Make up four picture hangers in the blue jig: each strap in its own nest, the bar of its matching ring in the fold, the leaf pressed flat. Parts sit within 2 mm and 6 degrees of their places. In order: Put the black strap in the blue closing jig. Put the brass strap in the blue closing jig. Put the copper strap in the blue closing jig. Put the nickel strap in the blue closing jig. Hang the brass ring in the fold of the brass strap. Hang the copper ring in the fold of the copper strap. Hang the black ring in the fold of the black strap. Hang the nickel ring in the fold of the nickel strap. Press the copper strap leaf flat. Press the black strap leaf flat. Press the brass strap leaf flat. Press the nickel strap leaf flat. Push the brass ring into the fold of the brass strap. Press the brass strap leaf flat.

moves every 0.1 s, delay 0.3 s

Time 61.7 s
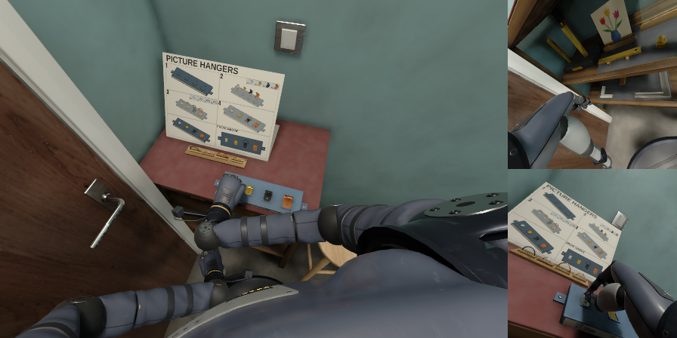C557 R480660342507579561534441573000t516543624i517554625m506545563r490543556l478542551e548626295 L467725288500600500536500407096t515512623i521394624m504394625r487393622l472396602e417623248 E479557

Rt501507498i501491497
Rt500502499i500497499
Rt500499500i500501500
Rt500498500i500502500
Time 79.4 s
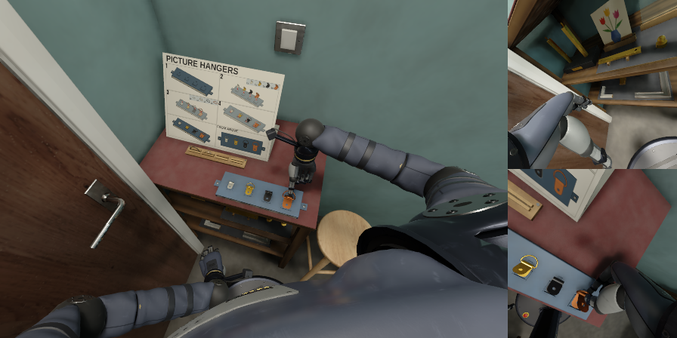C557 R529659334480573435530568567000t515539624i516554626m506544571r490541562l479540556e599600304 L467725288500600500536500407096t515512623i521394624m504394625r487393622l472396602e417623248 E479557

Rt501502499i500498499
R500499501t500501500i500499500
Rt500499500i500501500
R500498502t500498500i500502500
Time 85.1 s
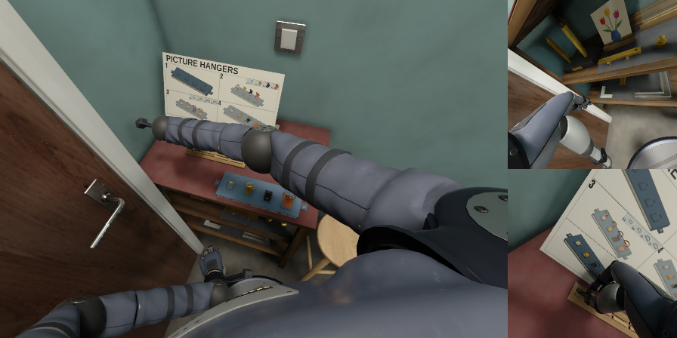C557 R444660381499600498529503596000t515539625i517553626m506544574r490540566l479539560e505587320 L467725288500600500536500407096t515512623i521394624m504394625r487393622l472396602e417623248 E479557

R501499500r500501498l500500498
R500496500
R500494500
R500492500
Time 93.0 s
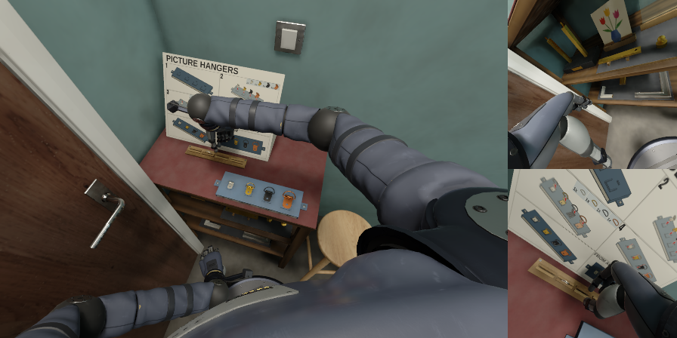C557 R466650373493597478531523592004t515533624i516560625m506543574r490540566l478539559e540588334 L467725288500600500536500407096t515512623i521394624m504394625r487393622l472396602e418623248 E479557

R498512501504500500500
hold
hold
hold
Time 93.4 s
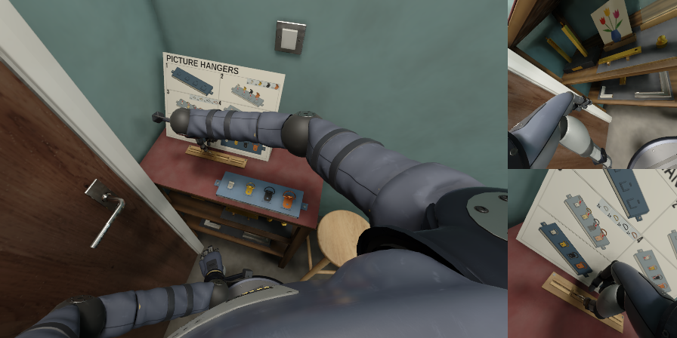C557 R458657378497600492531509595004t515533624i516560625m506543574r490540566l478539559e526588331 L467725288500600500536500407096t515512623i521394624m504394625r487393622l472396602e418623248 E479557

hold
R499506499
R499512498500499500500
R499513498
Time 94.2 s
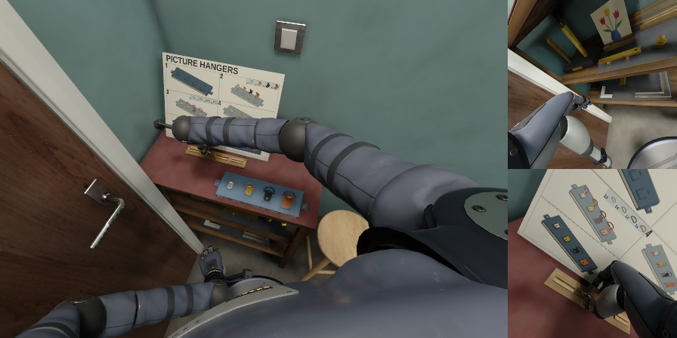C557 R457661377497600492530508595004t515533624i516560625m506543574r490540566l478539559e524591329 L467725288500600500536500407096t515512623i521394624m504394625r487393622l472396602e417623248 E478557

Rt500504500i500497500
Rt500505500i500496500
hold
Rt500504500i500496500
Rt500504500i500496500
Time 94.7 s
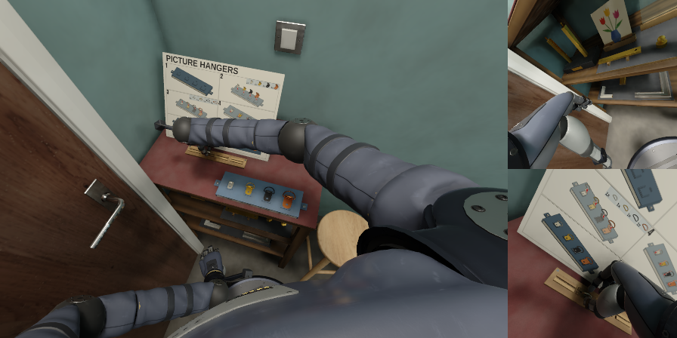C557 R457662377497600492530508595002t515534624i516559625m506543574r490540566l478539559e524591328 L467725288500600500536500407096t515512623i521394624m504394625r487393622l472396602e417623248 E478557

Rt500504500i501496500
Ri501496500
Rt500502499i500498499m500500499r500500499l501500499
Rm500500498r500500498
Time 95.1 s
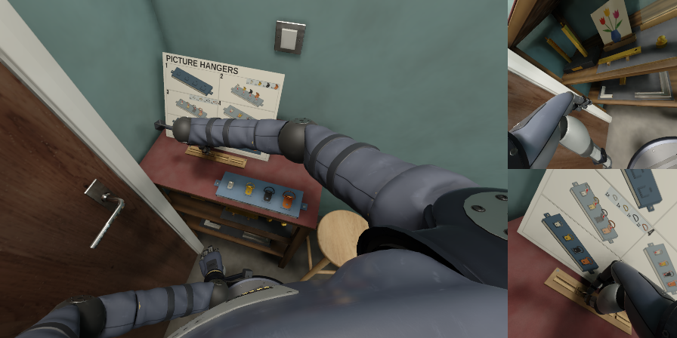C557 R457662377497600492530508595000t515539625i516555626m506543574r490540566l478539559e524591329 L467725288500600500536500407096t515512623i521394624m504394625r487393622l472396602e417623248 E479557

Rt500505499i500496499m500500497l500500498
Rr499501498
hold
R500497500
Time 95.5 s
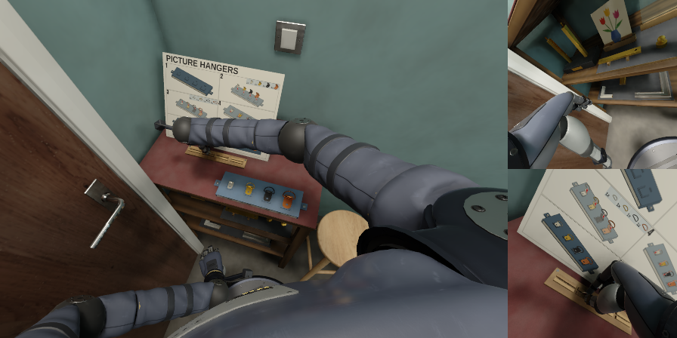C557 R457662377497600492530508595000t515539624i516554625m506543573r491540564l479539558e524591328 L467725288500600500536500407096t515512623i521394624m504394625r487393622l472396602e417623248 E479557

R500494500
R500492500
R501491499498500500500
R503489497493501502500
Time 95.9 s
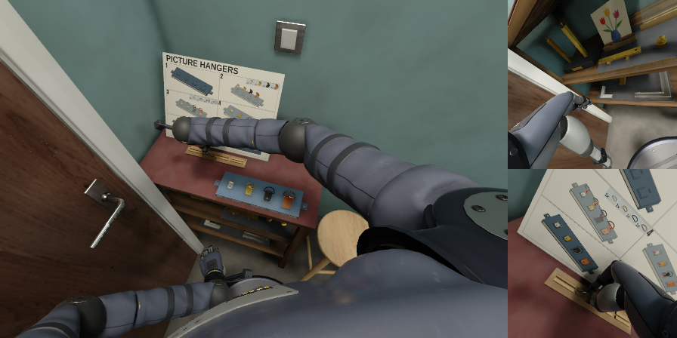C557 R457661377497600492530508595000t515540625i516554626m506543571r490541563l478539557e524591329 L467725288500600500536500407096t515512623i521394624m504394625r487393622l472396602e417623248 E479557

R506487494488501503500
R511487489484501503500
R515488485483501504500
R517490480482502505500e524499506
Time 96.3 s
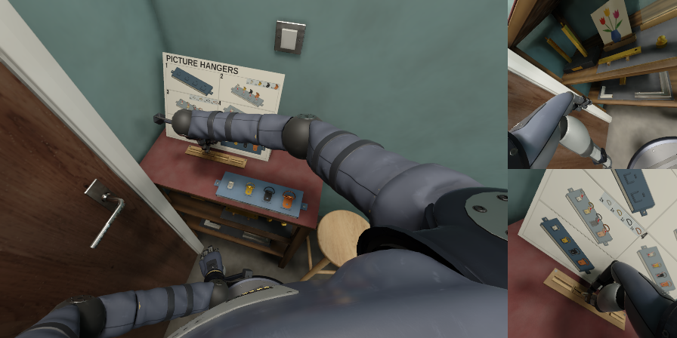C557 R458657376495599486531515594000t515540625i516554626m506543571r490541563l478539557e526590330 L467725288500600500536500407096t515512623i521394624m504394625r487393622l472396602e417623248 E479557

R519492477482502504500e526501504
R521493475482501504500e527504502
R522495474482501504500e528507500
R522498474482501505500e527508498
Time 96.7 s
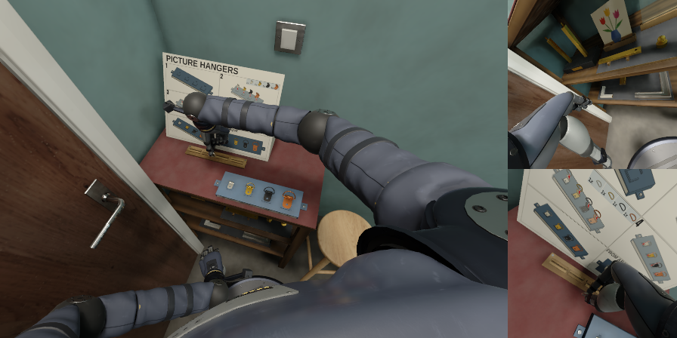C557 R464652368489592462531540586000t515540625i516554626m506543571r490541563l478539557e535589333 L467725288500600500536500407096t515512623i521394624m504394625r487393622l472396602e417623248 E479557

R521501475482501505500
R519503477482501504500
R517506479482502505500
R514509483482502505500
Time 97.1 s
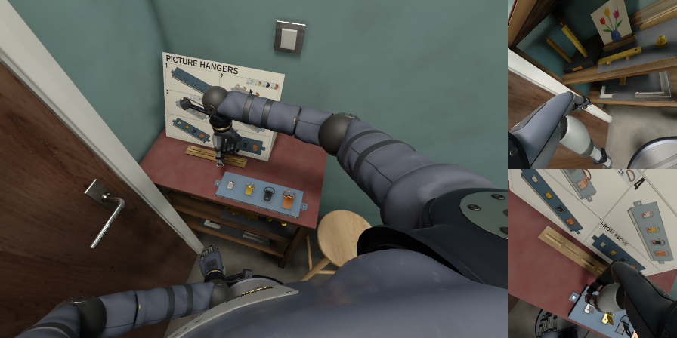C557 R473650356482578440528563573000t515540625i516554626m506543571r490541563l478539557e547591333 L467725288500600500536500407096t515512623i521394624m504394625r487393622l472396602e417623248 E479557

R511511487483501505500
R507513493488500503500
R503514497494500501500
R500510498
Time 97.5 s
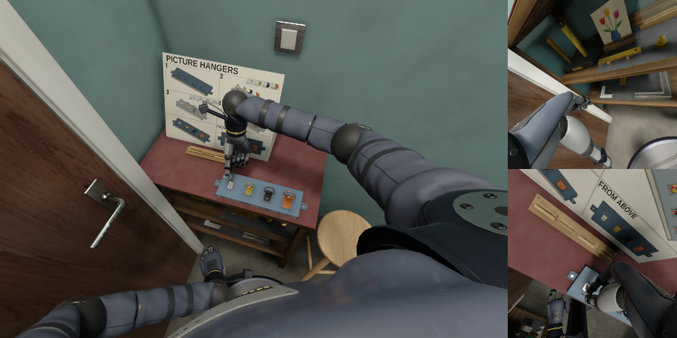C557 R479652347475558422525581553000t515540625i516554626m506543571r490541563l478539557e554596330 L467725288500600500536500407096t515512623i521394624m504394625r487393622l472396602e417623248 E479557

hold
R500500500500500500500
Rt502504499m500500499l501500499
hold
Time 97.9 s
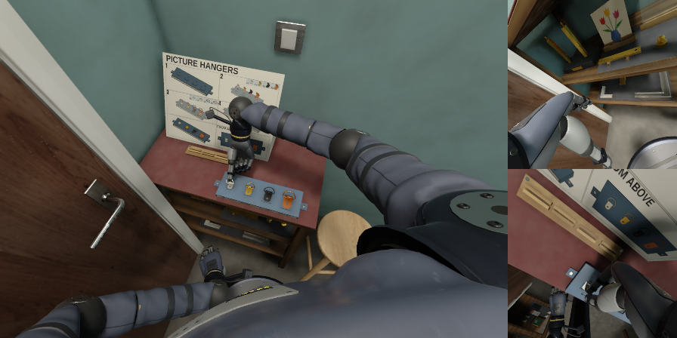C557 R481656345474551418523586546000t515540625i516554626m506543571r490541563l478539557e554599328 L467725288500600500536500407096t515512623i521394624m504394625r487393622l472396602e418623248 E479557

hold
R501501502501501500500
R501503504501502499500
R502505504502502498500
R501505504503500499500
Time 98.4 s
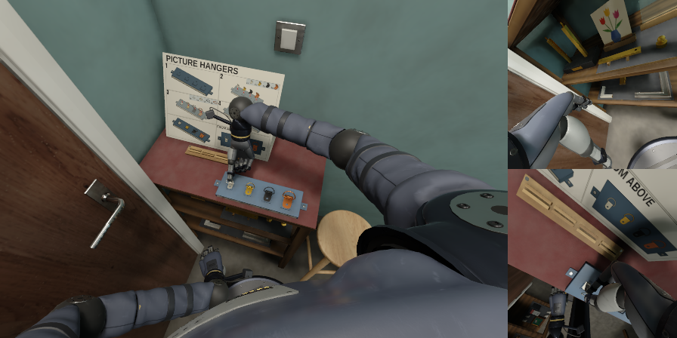C557 R481656345474550418523586545000t516540625i516554626m506543570r490541563l479539557e554599328 L467725288500600500536500407096t515512623i521394624m504394625r487393622l472396602e417623248 E478557

R501505503504500499500
R500505502506500498500
R500504501510500497500
R500503501512500496500
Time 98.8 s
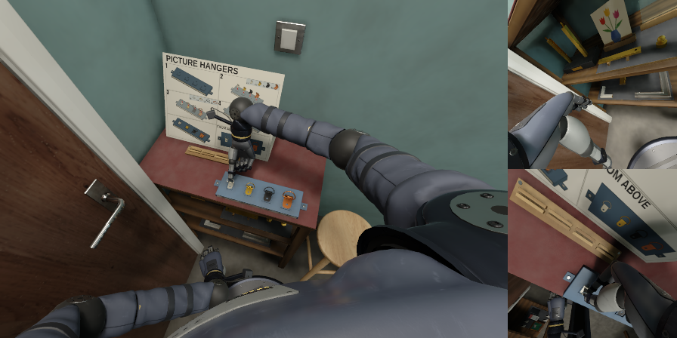C557 R481658347474553420525584548000t516540625i516554626m506543570r490541563l479539557e554599328 L467725288500600500536500407096t515512623i521394624m504394625r487393622l472396602e417623248 E478557

R501502500512500496500
R501500501510500497500
hold
Rt500503499
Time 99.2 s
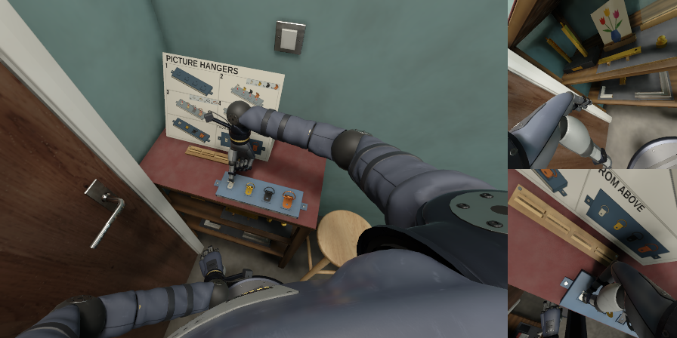C557 R481660348476564427528576558000t516540625i516554626m506543570r490541563l479539557e555599328 L467725288500600500536500407096t515512623i521394624m504394625r487393622l472396602e417623248 E479557

Rt500501500i500499500
R500500501t500499500i500501500
Rt500498500i500502500
R500500501t500497500i499504500
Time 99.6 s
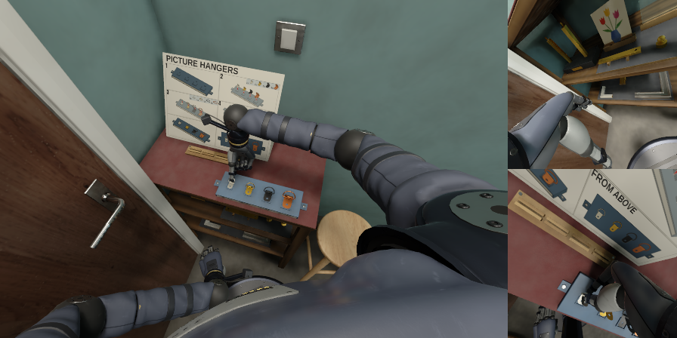C557 R482661349478571433530570565000t516540625i516554626m506543570r490541563l479539557e557598328 L467725288500600500536500407096t515512623i521394624m504394625r487393622l472396602e417623248 E479557

R501498503t500496499i499507500
R502497506t500494499i498515500m500500502r500500502l500500501
R503497508t500496499i499509499m500500503l500500502
R503499508t500498500i500505499
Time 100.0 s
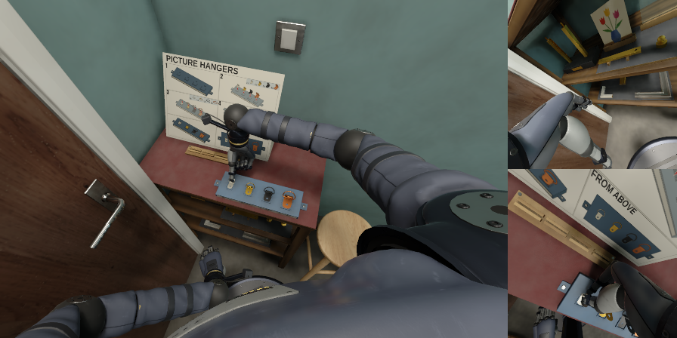C557 R482661349478571433530570565000t515537625i516553626m506543570r490541563l479539557e557598328 L467725288500600500536500407096t515512623i521394624m504394625r487393622l472396602e417623248 E479557

R502500506i500499499m500500502r500500502l500500502
hold
Rr500499501
hold
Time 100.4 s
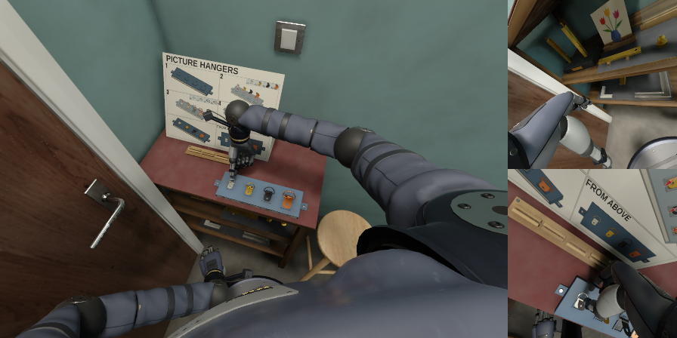C557 R483660352478571433530570565005t515532624i515562626m506543573r490541564l479539558e557597329 L467725288500600500536500407096t515512623i521394624m504394625r487393622l472396602e417623248 E479557

R500499500
R501493503
R502487506
R503481507
R502477506
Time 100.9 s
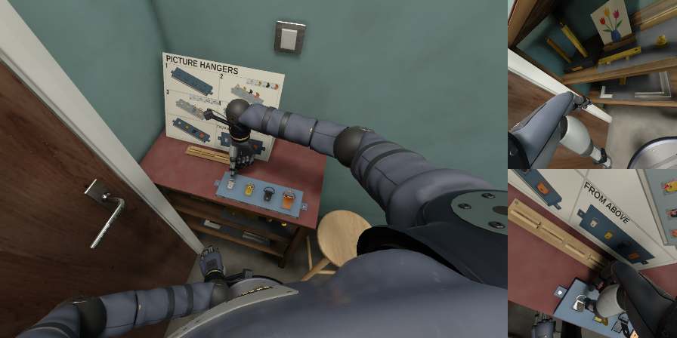C557 R483659353478571433530570564005t515532625i515561625m506543574r490540566l478539560e556597329 L467725288500600500536500407096t515512623i521394624m504394625r487393622l472396602e417623248 E479557

R502478505e503489507
R502484504
R501491502
hold
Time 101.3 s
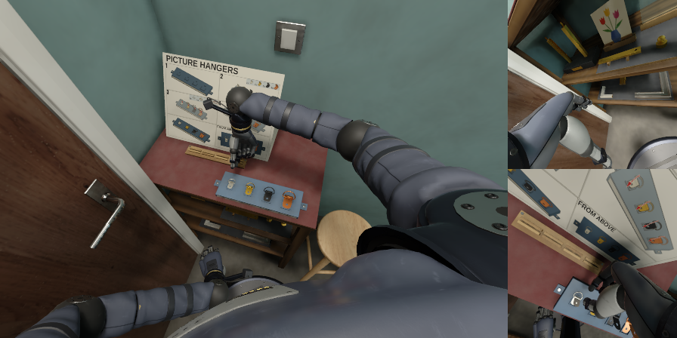C557 R484651356478571433530570565005t515532625i515561625m506543574r490540566l478539560e557594331 L467725288500600500536500407096t515512623i521394624m504394625r487393622l472396602e417623248 E479557

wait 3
Rt504502500i500504501m500500502
Rt527514496i499523502m499500514r500500505l501500501
Rt545531484i501552493m498528545r499509535l500500516
Rt544546469i509570476m497581544r494552553l492521540
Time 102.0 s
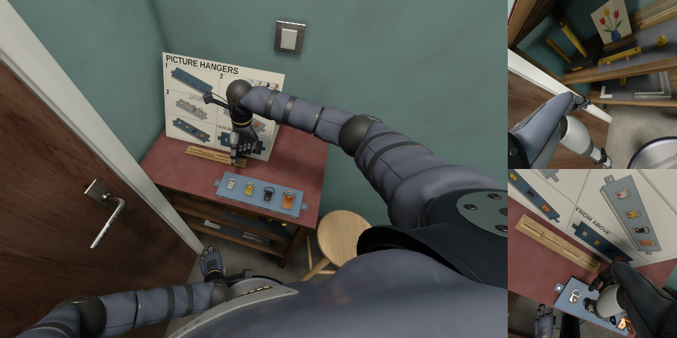C557 R484648356478571433530570565005t515532625i515561625m506543574r490540566l478539560e558592332 L467725288500600500536500407096t515512623i521394624m504394625r487393622l472396602e417623248 E479557

Rt519552458i510555472m499600513r493596529l482564536
Rt495542464i509528479m500574485r495587499l478579507
Rt490523481i504509491r498547482l488558485
Rt495507495i501499501m501506495l497523485
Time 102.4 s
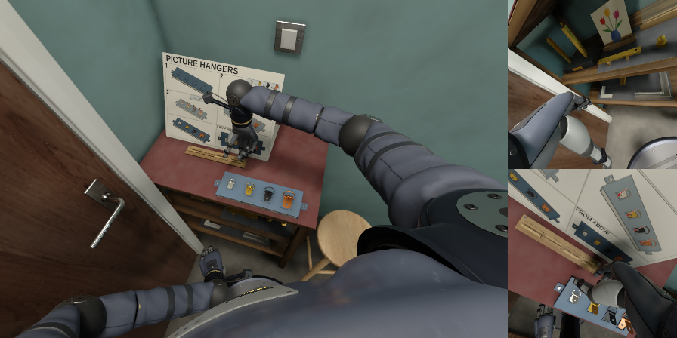C557 R484648356478571433530570565018t562561610i517614619m504574622r488552605l479541580e558592332 L467725288500600500536500407096t515512623i521394624m504394625r487393622l472396602e417623248 E479557

Rt499492507i494478519m500480512r500494504l501504496
Rt493479512i491445529m500432515r502457516l503480513
Rt482466511i492420521m501405482r505415497l512439511
Rt470458500i498432506m502426454r506417460l517424482
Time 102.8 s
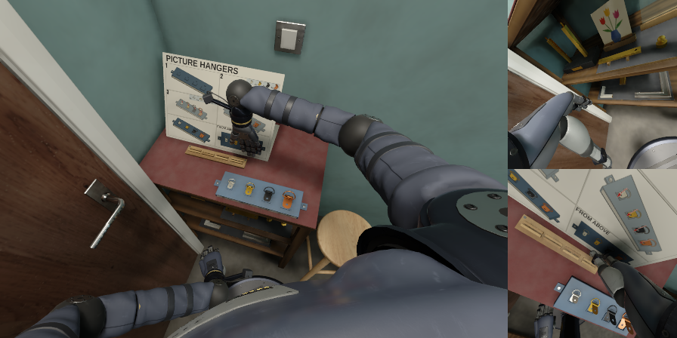C557 R484648356478571433530570565028t560601576i526641599m504647608r483638604l459620588e558592332 L467725288500600500536500407096t515512623i521394624m504394625r487393622l472396602e417623248 E479557

Rt472464492i501464496m502468454r505452451l513447460
Rt481478495i500491498
Rt490489498i499501500l503498487
Rt493494497r500500494l501500495
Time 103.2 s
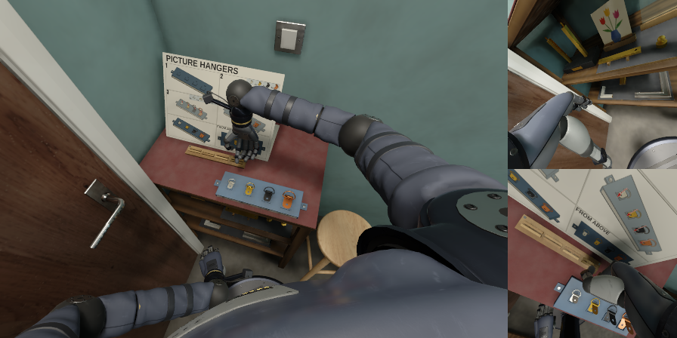C557 R484648356478571433530570564000t541568588i517559627m505549597r488552601l469557597e558592332 L467725288500600500536500407096t515512623i521394624m504394625r487393622l472396602e417623248 E479557

R502499499503498499500t494494496i498509502l501499496
R505499496508493498500t495494496i497510503
R508498494511489498500
R510497493513488498500t495494496i497511504
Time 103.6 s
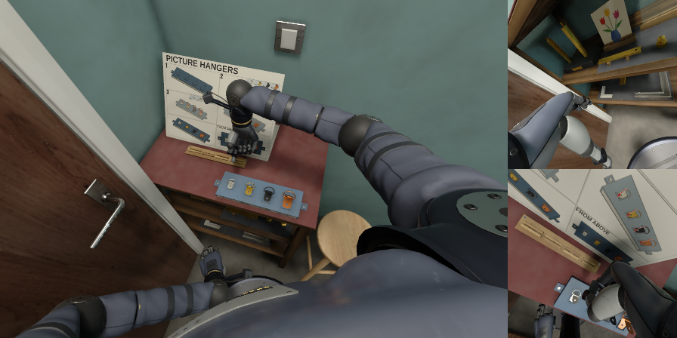C557 R484648356478571433530570565000t530550587i518541622m506544574r490540569l477539563e558592332 L467725288500600500536500407096t515512623i521394624m504394625r487393622l472396602e417623248 E479557

R511497493513488498500t496493496i496512504
R513497492513488498500i497510502
R514497491514488499500t498497498i498502500
R515498490514488500500t498499498i499501500
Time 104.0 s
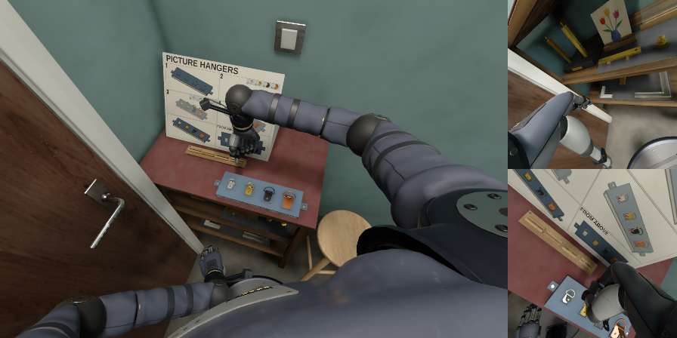C557 R488647355489581443522558578000t530548586i518542622m506544574r490540566l478538560e563591332 L467725288500600500536500407096t515512623i521394624m504394625r487393622l472396602e417623248 E479557

R517498489513488501500t498500498i499502500
R518498489513487501500t497501499
R519498489513487502500t497501499i499502501
R519499489512488503500t498501499
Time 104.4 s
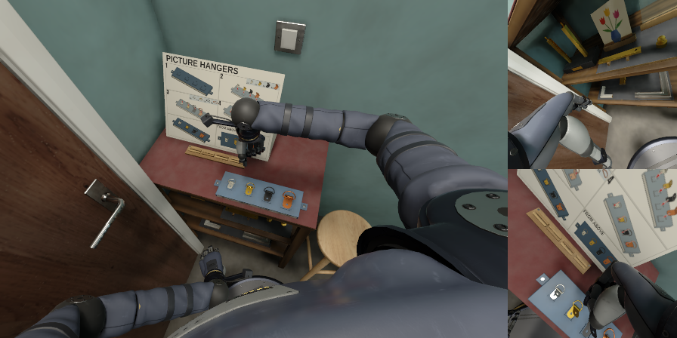C557 R494647352499592460508540591000t525542582i517547624m506544574r490540566l478538560e572590330 L467725288500600500536500407096t515512623i521394624m504394625r487393622l472396602e417623248 E479557

R520500488512488503500t499501499
R521500488513488504500e533490485
R521501488513488505500t499501500e534487483
R521502488512488505500i500499500
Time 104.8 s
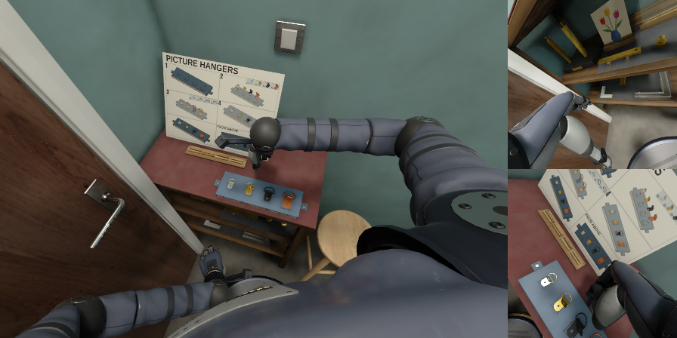C557 R502646348502598478489522597000t522543581i517548625m506544574r490540566l478538560e585588326 L467725288500600500536500407096t515512623i521394624m504394625r487393622l472396602e417623248 E479557

R521502488512488505500t500501500
R521503489512488506500
R520504489512488507500
R520505490511488508500
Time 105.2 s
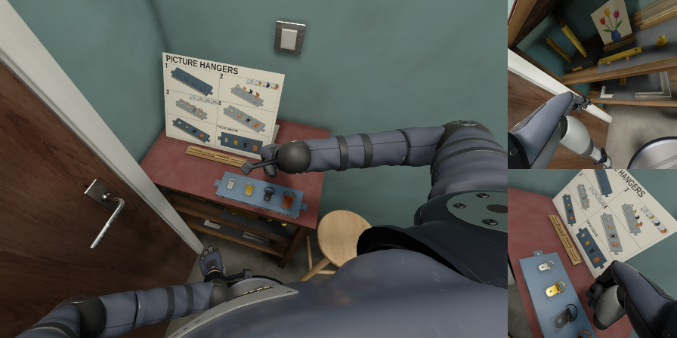C557 R511646343498600498471502596000t521544581i517549625m506544574r490540566l478538560e599583318 L467725288500600500536500407096t515512623i521394624m504394625r487393622l472396602e417623248 E479557

R519505491511488508500
R518506491511488509500
R516507492510487509500
R515507493510487509500
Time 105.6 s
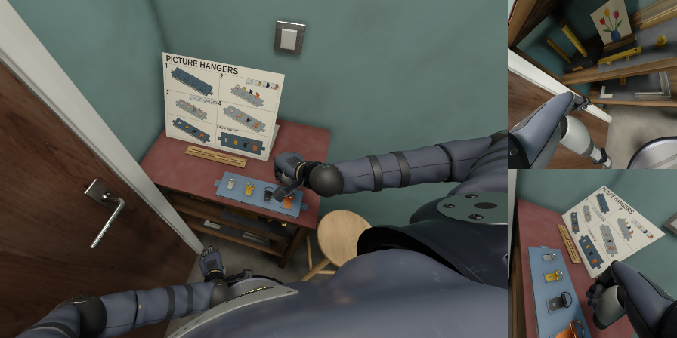C557 R518648340489599513456484589000t521544581i517547624m506544574r490540566l478538560e613577307 L467725288500600500536500407096t515512623i521394624m504394625r487393622l472396602e417623248 E479557

R513508494510488510500
R511509495509488510500
R509510496508489509500
R506512497506491508500
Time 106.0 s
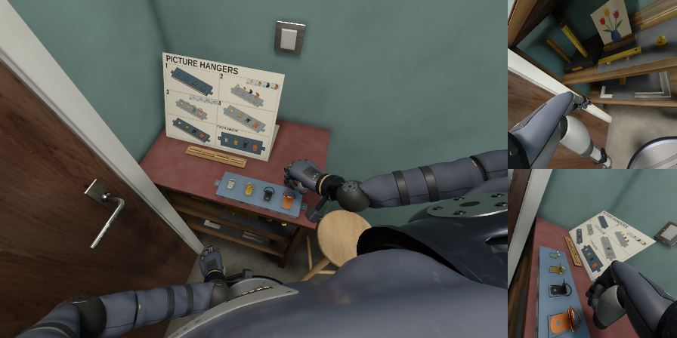C557 R526650336471592525443462573000t521544581i517547624m506544574r490540566l478538560e620570299 L467725288500600500536500407096t515512623i521394624m504394625r487393622l472396602e417623248 E479557

R503511498503494506500
R501506499501497503500
hold
hold
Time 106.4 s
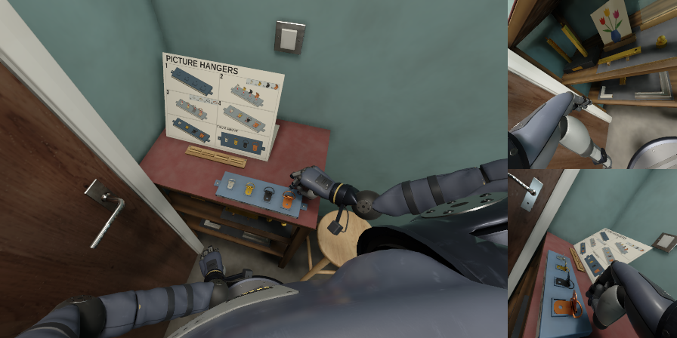C557 R530655334455584530439447558000t521544581i517547624m506544574r490540566l478538560e621571297 L467725288500600500536500407096t515512623i521394624m504394625r487393622l472396602e417623248 E479557

hold
hold
R500505500
R500511500500500499500
R500513500
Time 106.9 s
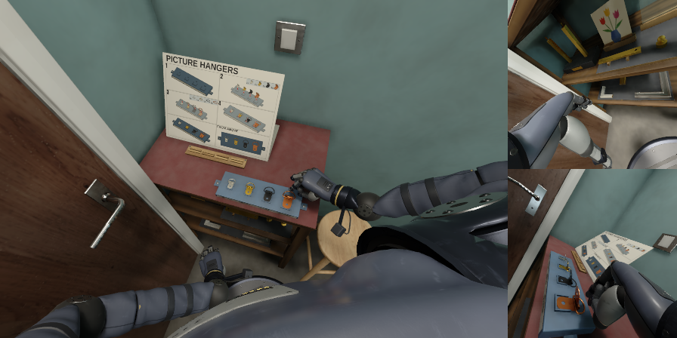C557 R530656334452583529439445556000t521544581i517547624m506544574r490540566l478538560e621572297 L467725288500600500536500407096t515512623i521394624m504394625r487393622l472396602e417623248 E479557

R500512501
R500509500
R500506500
R500503502
